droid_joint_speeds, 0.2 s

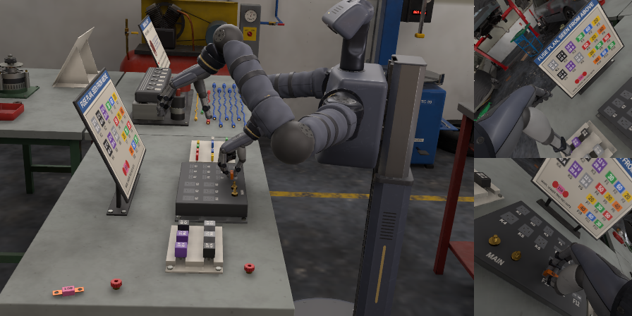R joints 79 15 -96 126 -140 94 -83, 387 45 868, 0 1 -100, 97 24 1, 3, tips 15 37 123, 23 55 125, 7 55 124, -10 43 56, -22 41 51. L joints 96 74 -56 114 84 -97 37, 460 355 1147, 0 0 -100, -100 0 0, 96, tips 15 12 123, 21 -106 124, 4 -106 125, -13 -107 122, -28 -104 102. Torso joints 632. Base. Camera 102 1726 1554, 15 -93 -35, -98 -18 5

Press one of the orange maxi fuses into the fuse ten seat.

[0.07, 0.00, 0.08, 0.05, 0.11, 0.06, 0.00, 1.00, -0.013, -0.106, 0.049, 0.011, 0.053, 0.022, 0.006, 0.050, 0.026, 0.000, 0.000, 0.000, 0.000, 0.000, 0.000, 0.01, 0.01, 0.01, 0.02, 0.01, -0.01, 0.01, 0.00, 0.000, 0.000, 0.000, 0.000, 0.000, 0.000, 0.000, 0.000, 0.000, 0.000, 0.000, 0.000, 0.000, 0.000, 0.000, 0.000, 0.000, 0.000, 0.00]
